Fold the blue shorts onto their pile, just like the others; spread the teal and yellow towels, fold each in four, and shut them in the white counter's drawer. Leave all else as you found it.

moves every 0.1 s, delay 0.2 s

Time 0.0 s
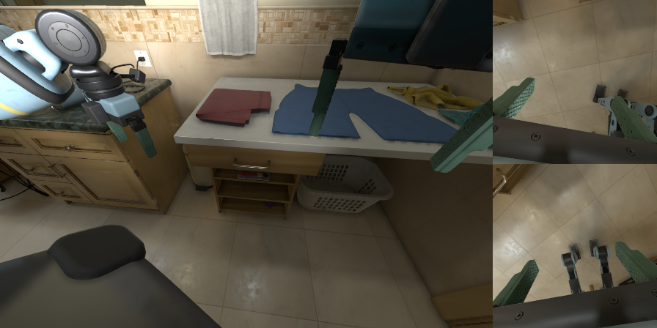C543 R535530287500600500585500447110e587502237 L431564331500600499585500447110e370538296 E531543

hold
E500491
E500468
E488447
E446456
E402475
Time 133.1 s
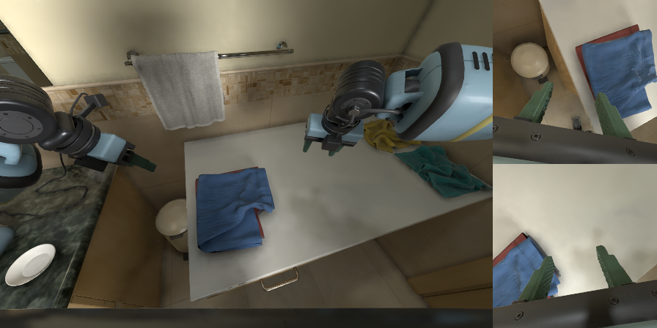C546 R552581339510593536597500475061e613525280 L434578321522590538594491467061e370570261 E500546

R501500500 B503490500
B503488500
B504485500
B505482501
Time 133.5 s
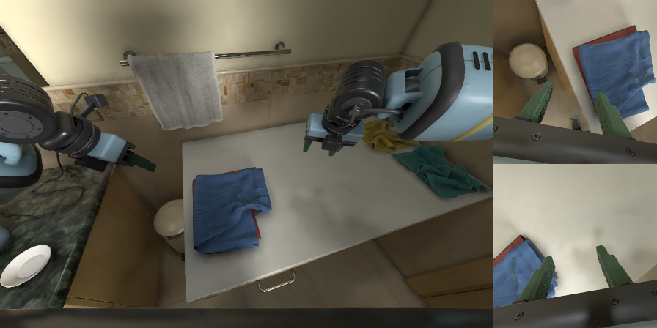C546 R552581339510593536597500475061e613525280 L434578321522590537594491466061e370570261 E500546

B505479501
B506477500
B507474500
B507472501
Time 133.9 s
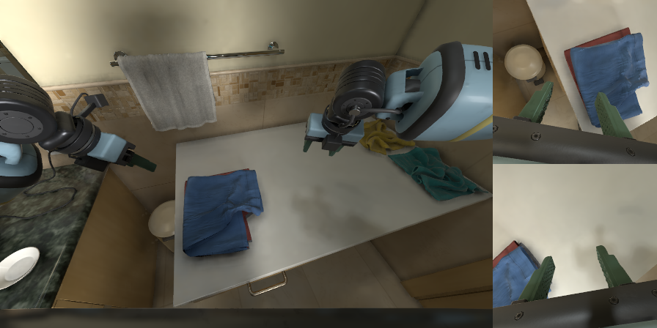C546 R552581339510593536597500475061e613525280 L434578321522590537594491466061e370570261 E500546

B508470501
B508468500
B508467500
B509466501
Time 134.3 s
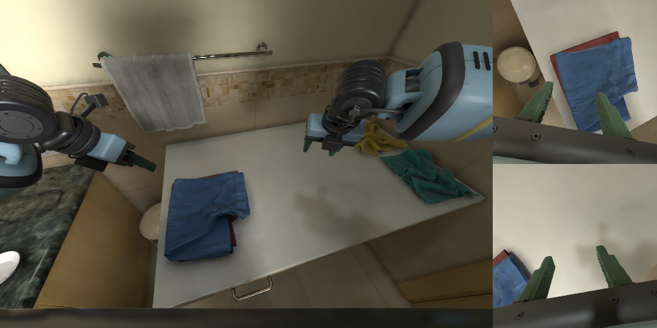C546 R552581339510593536597500475061e613525280 L434578321522590537594491466061e370570261 E500546

B510464501
B510462501
B510462500
B510462500
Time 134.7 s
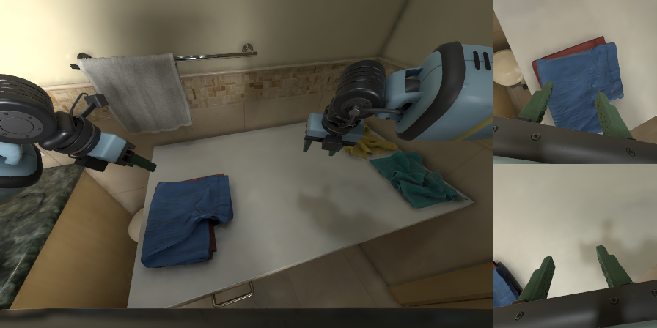C546 R552581339510593536597499475061e613525280 L434578321522590537594491466061e370570261 E500546

B510461501
R500500500 B510461501
B510461501
B510462501
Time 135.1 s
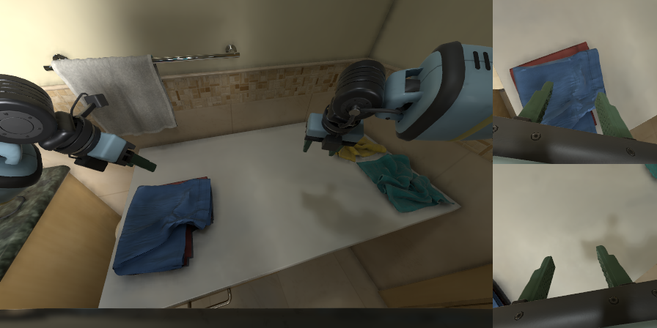C546 R552581339510593536597500475061e613525280 L434578321522590537594491466061e370570261 E500546

B510462501
B510463500
B509464500
B509466501
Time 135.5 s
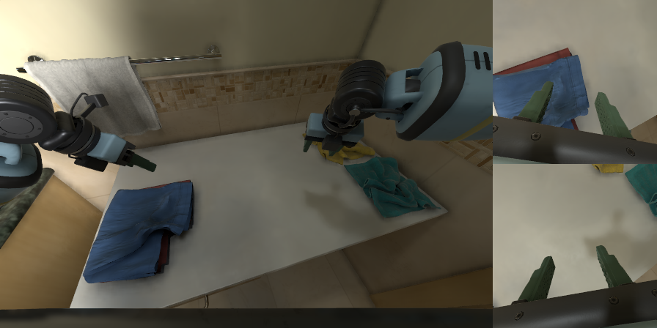C546 R552581339510593536597500475061e613525280 L434578321522590537594491466061e370570261 E500546

B508467501
B508469500
B508471500
B507473501
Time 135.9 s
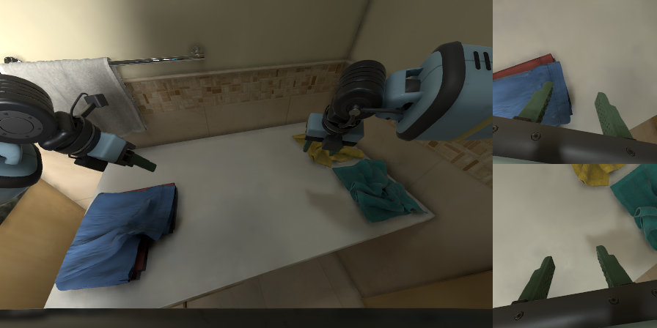C546 R552581339510593536597500475061e613525280 L434578321522590537594491466061e370570261 E500546

B506475501
B506477500
B505480500
B505483500
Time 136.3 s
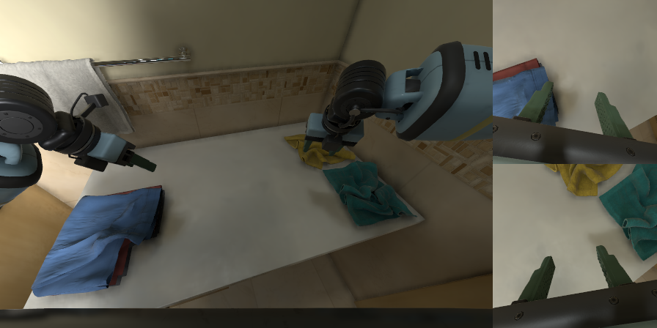C546 R552581339510593536597500475061e613525280 L434578321522590537594491466061e370570261 E500546

B504486500
B503489500
B502491501
B501494501
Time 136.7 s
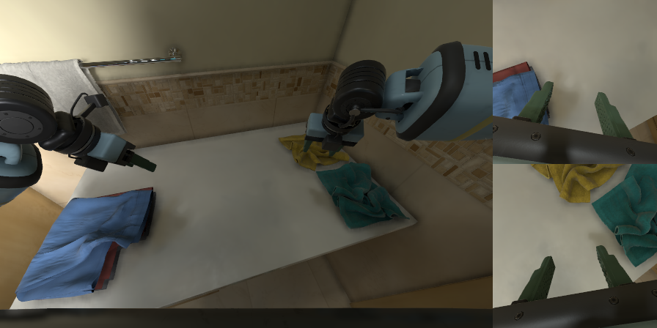C546 R552581339510593536597500475061e613525280 L433578321522590537594491467061e370570261 E500546

hold
hold
hold
hold
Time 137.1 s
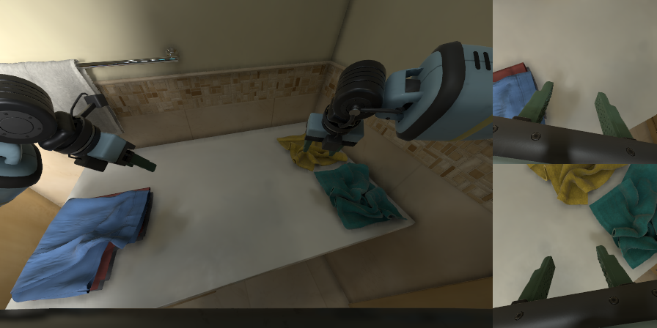C546 R552581339510593536597500475061e613525280 L433578321522590537594491467061e370570261 E500546

hold
hold
E486500
E460500
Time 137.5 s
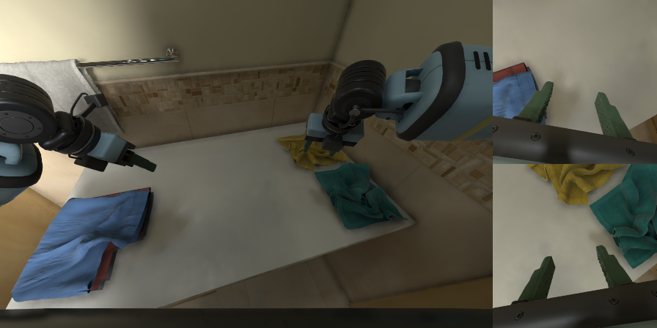C546 R552581339510593536597500475061e613525280 L434578321522590537594491466061e370570261 E500546

E434500
E424500
E438499
hold
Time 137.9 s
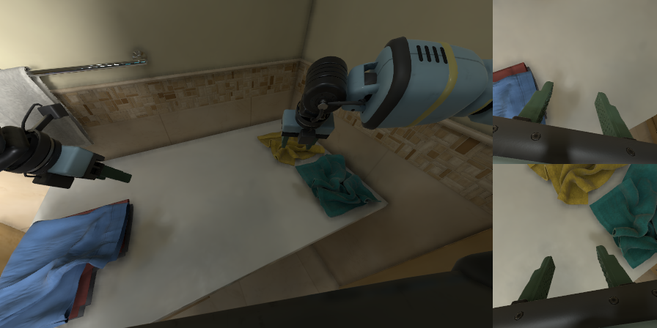C546 R527581348501593537600500497061e599525304 L415578304513590541599491488061e366570232 E487546

hold
hold
hold
hold
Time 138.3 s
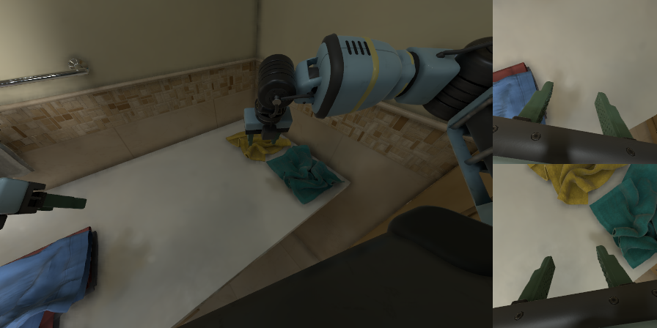C546 R512581350497593537599500510061e589525316 L406578293508590543600491501061e367570215 E480546

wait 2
R496503497499502500481 L503504507500502500481
R491507493499504500500 L507508515500503501500
R485512489498506500500 L512513524500505501500
R481515486497508501500 L515516530500507501500
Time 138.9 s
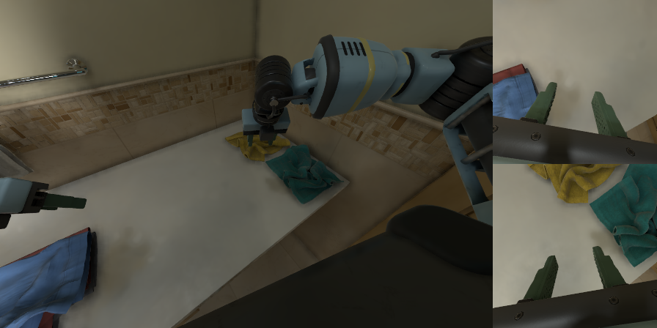C546 R510583349498593537600500507041e587525317 L407580296508590542600492498042e368572218 E480546

R479516485497509501500 L516518532500507502500
R480516485497509501500 L515517532501507502500
R480516485497509500500 L515517531501507501500
R480515485497508500500 L516517531501507501500
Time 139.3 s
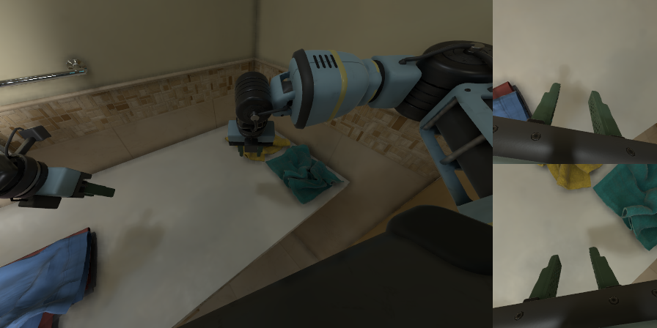C546 R501589342501595533600501494042e577527320 L414587309511590541599494488042e374576229 E480546

R479516485497508501500 L516518532501507502500
R480516485497509501500 L516518532500507502500
R480516485497509501500e476506502 L516517532500507502500
R480515485497508501500e475506501 L515516532501507501500
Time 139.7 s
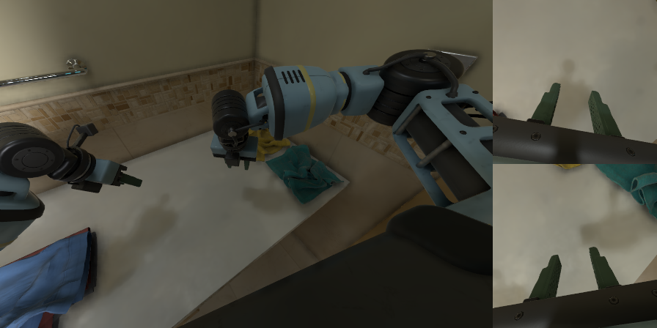C546 R492596336505596528598501481042e565531321 L421595324513591540597496477042e381579240 E480546

R480515484498508501500e475507500 L515517531501508501500
R479514484498509501500 L515516532501508502500
R479517485497509500500 L516519531500507502500
R480516486497508500500 L516518530501506501500
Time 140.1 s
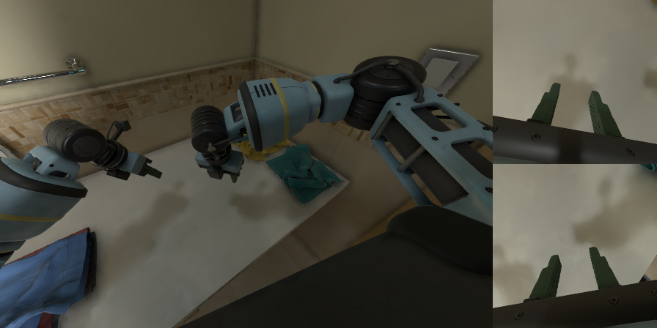C546 R483603329507597524595501468042e554534322 L428602338516591539594498465042e390579250 E480546

R484512488497506501500 L513513525501505501500
R489508491498505501500 L508509517500504501500
R494505495 L504505509
R498501499 L502501503501501500500
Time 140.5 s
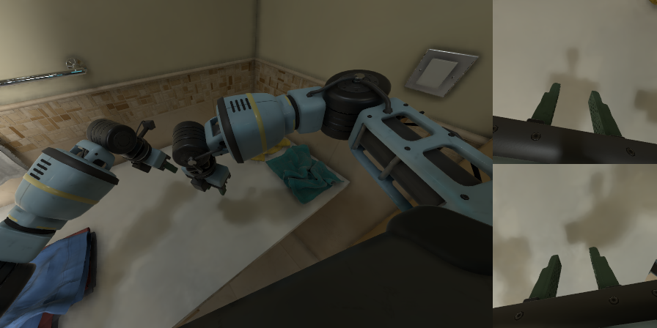C546 R476609324509598519591500458042e546538321 L433608349518591538591500458042e399578258 E480546

L500500500
hold
hold
hold
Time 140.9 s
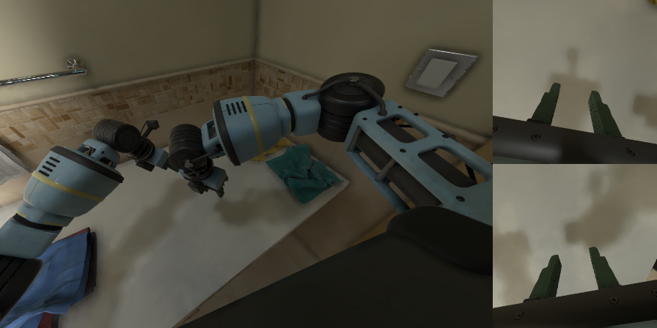C546 R475609323509598519591500458042e545538321 L434609349518591538590500457042e399579258 E480546

B500500497
B501499487
B503497472
B505495457
B506493446
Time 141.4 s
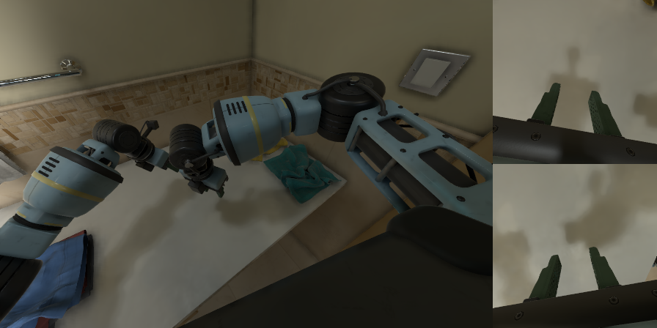C546 R475609324509598519591500458042e546538321 L434609350518590539590500457042e399579259 E480546

B507492438
B508491431
B508491428
B507491429
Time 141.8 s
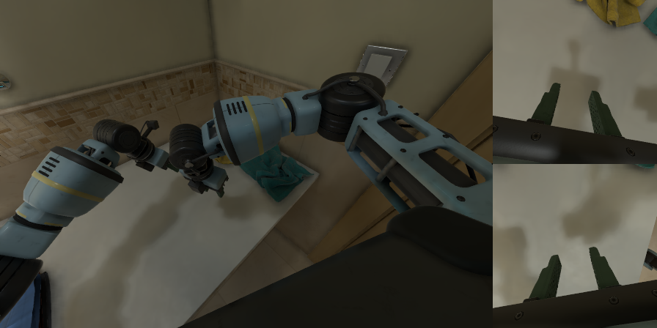C546 R475609324509598519591500458042e545538321 L434609349518591538590500457042e399579258 E480546

B507492433
B506493440
B505494449
B504495461
